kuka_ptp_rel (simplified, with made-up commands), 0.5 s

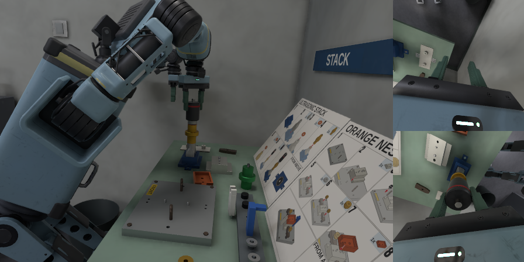R joints 167 4 -116 90 -41 76 144, 441 23 231, 0 0 -100, -97 -23 0, 52. L joints -3 118 48 109 117 -93 22, 439 367 216, -1 0 -100, 27 96 -1, 48. Torso joints 370. Base. Camera 151 -919 393, 30 92 -25, 95 -30 5

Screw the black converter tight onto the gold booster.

R: PTP_REL {A1 -0.12, A2 0.05, A3 0.15, A4 0.09, A5 -0.18, A6 0.01, A7 0.56}
R: GRIP(64.3)
